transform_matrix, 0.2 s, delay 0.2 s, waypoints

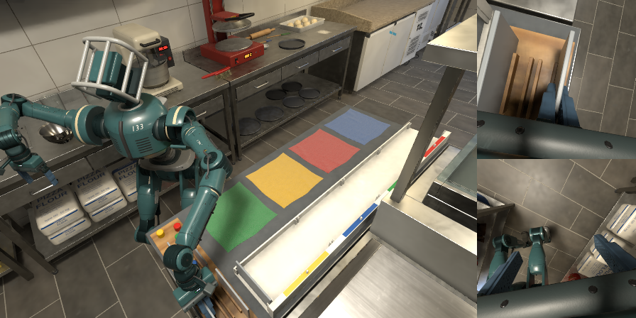R 312 -323 183, 0 0 -100, 0 -100 0, 110. L 640 448 55, 27 32 -91, 76 -65 0, 6. Base. Camera 891 655 876, -73 -19 -65, -18 98 -9
right matrix: 1.000 -0.001 0.000 0.312 -0.001 -1.000 0.000 -0.323 0.000 0.000 -1.000 0.183; gripper: 0.110
left matrix: 0.586 0.763 0.272 0.640 0.691 -0.646 0.325 0.448 0.423 -0.003 -0.906 0.055; gripper: 0.006
base: 0.000 0.000 0.000

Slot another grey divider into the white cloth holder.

left matrix: 0.587 0.761 0.274 0.640 0.694 -0.648 0.314 0.448 0.417 0.006 -0.909 0.070; gripper: 0.000
